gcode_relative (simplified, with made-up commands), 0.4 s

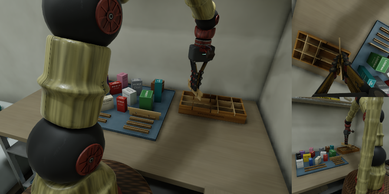R 570 -317 151, -1 1 -100, -27 96 1, 3. Base. Camera -209 -159 515, 87 7 -49, 9 -100 1

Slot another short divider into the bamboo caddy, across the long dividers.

G91 G1 X33.8 Y-76.2 Z-14.6 A0.2 B0.2 C-21.0 S0.0
